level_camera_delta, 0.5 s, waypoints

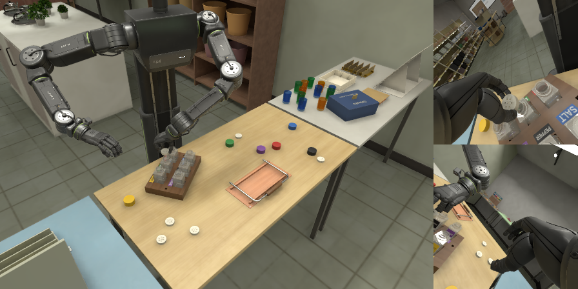R -369 718 860, 47 87 -18, 81 -50 -30, 55, tips 13 6 105, 18 73 106, 3 73 105, -10 73 102, -23 75 92. L -207 826 1015, 0 100 1, 95 0 -32, 29, tips 13 -18 105, 20 -59 105, 5 -60 105, -8 -36 47, -18 -35 43. Base. Camera 970, 1 61 79, 100 -2 0

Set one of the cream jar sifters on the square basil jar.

R500500500500500500501t500500500i500500500m500500500r500500500l500500500 L499503499499500500485t501479494i499509498m500511497r500500500l500500500 B500500500
